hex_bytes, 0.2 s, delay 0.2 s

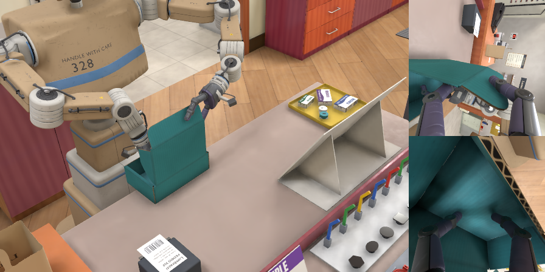R -184 1027 1183, 35 94 0, 2 0 100, 55, tips 0 -37 146, 0 35 146. L -87 829 1183, -57 34 -75, -9 -93 -35, 48, tips 0 31 145, 0 -34 146. Base. Camera 1846, -3 60 80, 100 5 0

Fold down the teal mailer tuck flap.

800800800800800800AE280080080080080080078B77882E7F27FEA99B5B8008068128007C6818800800800
